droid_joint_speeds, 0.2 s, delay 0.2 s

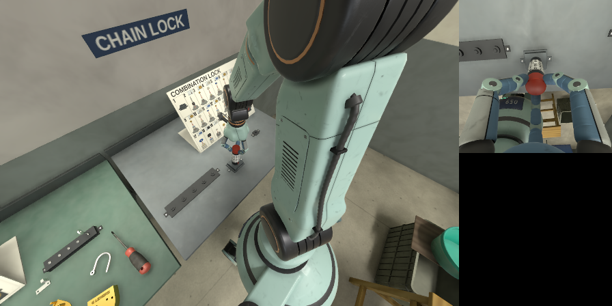R joints 26 4 132 5 38 94, 289 -147 138, -1 0 -100, -55 -84 1, 28, tips 0 -21 145, 19 12 145, -20 12 145. Torso joints 282. Base. Camera 23 159 672, 41 -41 -82, -71 -71 0

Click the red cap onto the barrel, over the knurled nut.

[0.00, 0.00, 0.00, 0.00, 0.00, 0.00, 0.80, 0.000, -0.163, 0.091, 0.183, 0.114, 0.141, -0.191, 0.117, 0.144, 0.000, 0.000, 0.000, 0.00]
